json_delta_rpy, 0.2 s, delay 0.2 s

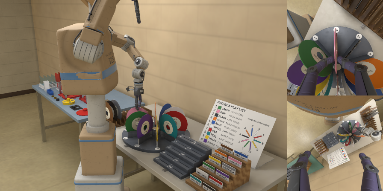R 237 57 790, 14 0 -99, 0 100 0, 126, tips 0 -74 146, 0 74 147. L 225 366 193, -2 -5 -100, 32 95 -6, 6, tips 0 13 146, 0 -10 146. Base. Camera 237 -1470 880, 1 95 -31, 100 -2 -1

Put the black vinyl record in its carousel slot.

{"right": {"position": {"x": 0.3, "y": -0.3, "z": 0.0}}, "left": {"position": {"x": -14.0, "y": 12.0, "z": 26.0}, "rotation": {"roll": -0.1, "pitch": -0.1, "yaw": -1.5}, "grip": 0.14}}
